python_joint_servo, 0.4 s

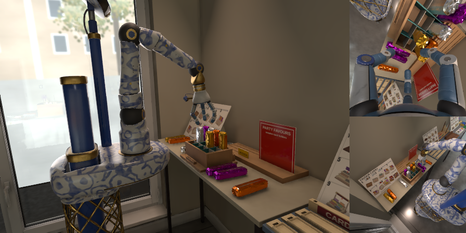R joints -59 -8 -65 126 -10 49 -1, 400 -58 243, 15 -2 -99, 99 1 15, 62, tips 0 -39 147, 34 19 146, -34 20 147. Torso joints 540. Base. Camera -108 -944 449, 36 92 -18, 93 -38 -5
arm.servo_j([-1.028, -0.137, -1.130, 2.206, -0.166, 0.854, -0.017])
arm.gripper.move(0.062)
arm.move_thumb(0.000, -0.039, 0.147)
arm.move_index(0.034, 0.019, 0.146)
arm.move_middle(-0.034, 0.020, 0.147)
torso.move(0.540)
base.move(0.000, 0.000, 0.000)

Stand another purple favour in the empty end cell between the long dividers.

arm.servo_j([-0.770, -0.024, -0.988, 2.160, -0.092, 0.839, -0.197])
arm.gripper.move(0.063)
arm.move_middle(-0.035, 0.020, 0.147)
